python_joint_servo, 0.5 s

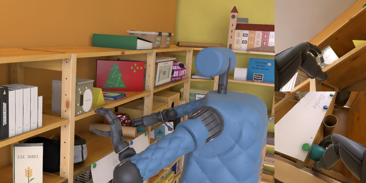R joints 70 78 -93 97 -18 -4 29, 573 -465 32, 81 -36 -45, 40 92 0, 61, tips 17 9 123, 27 87 125, 6 86 124, -16 87 121. L joints 51 55 -86 125 -86 -86 110, 467 211 227, 98 0 20, 20 0 -98, 78, tips 17 1 124, 28 -94 125, 6 -94 124, -17 -93 121. Torso joints 735. Camera -234 1415 594, 40 -90 -17, -91 -41 6
right.servo_j([1.214, 1.362, -1.616, 1.687, -0.315, -0.061, 0.509])
right.gripper.move(0.061)
right.move_thumb(0.017, 0.009, 0.123)
right.move_index(0.027, 0.087, 0.125)
right.move_middle(0.006, 0.086, 0.124)
right.move_ring(-0.016, 0.087, 0.121)
left.servo_j([0.891, 0.957, -1.509, 2.174, -1.500, -1.509, 1.924])
left.gripper.move(0.078)
left.move_thumb(0.017, 0.001, 0.124)
left.move_index(0.028, -0.094, 0.125)
left.move_middle(0.006, -0.094, 0.124)
left.move_ring(-0.017, -0.093, 0.121)
torso.move(0.735)

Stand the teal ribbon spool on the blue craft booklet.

right.gripper.move(0.046)
right.move_thumb(0.017, 0.017, 0.123)
right.move_index(0.027, 0.079, 0.125)
right.move_middle(0.006, 0.077, 0.124)
right.move_ring(-0.016, 0.078, 0.121)
left.move_index(0.028, -0.093, 0.125)
left.move_ring(-0.016, -0.094, 0.121)
